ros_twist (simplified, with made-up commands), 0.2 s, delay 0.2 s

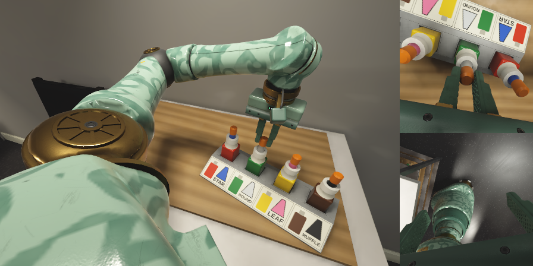R 366 -319 267, 0 1 -100, -22 -98 -1, 110. L 413 310 166, 0 1 -100, -52 86 1, 18. Base. Head 63 42. Camera 113 75 497, 33 66 -67, 89 -45 0

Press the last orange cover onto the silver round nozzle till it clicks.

right_twist: {linear: {x: 0.000, y: 0.000, z: 0.000}, angular: {x: 0.00, y: 0.00, z: 0.00}}
right_gripper: {position: 0.110}
left_twist: {linear: {x: 0.000, y: -0.002, z: -0.040}, angular: {x: 0.00, y: 0.00, z: 0.00}}
left_gripper: {position: 0.000}
cmd_vel: {linear: {x: 0.000, y: 0.000}, angular: {z: 0.00}}
head: {pan: 0.00, tilt: 0.00}
